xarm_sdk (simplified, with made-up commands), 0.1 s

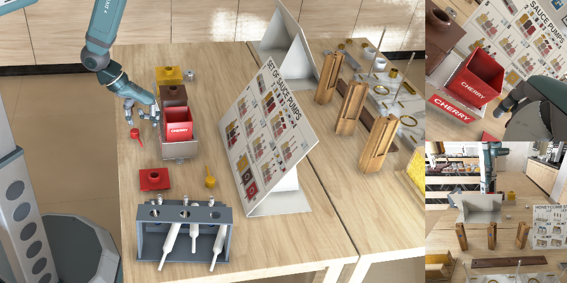R 219 -337 937, -6 -5 -100, 49 -87 2, 33, tips 15 14 124, 15 80 125, 7 43 74. Base. Camera -565 -998 1723, 68 37 -64, 52 -85 7
arm.set_servo_cartesian([219.3, -336.5, 937.0, 178.9, 4.5, 29.4])
arm.set_gripper_position(294)
arm.move_thumb(15.3, 13.6, 124.0)
arm.move_index(15.5, 80.4, 124.9)
arm.move_middle(6.5, 43.3, 73.9)
base.move(0.0, 0.0, 0.0)

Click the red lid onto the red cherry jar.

arm.set_servo_cartesian([188.9, -377.6, 909.2, 179.2, 8.8, 29.0])
arm.move_thumb(15.4, 13.4, 124.0)
arm.move_index(15.5, 80.5, 124.9)
arm.move_middle(6.6, 43.3, 74.1)
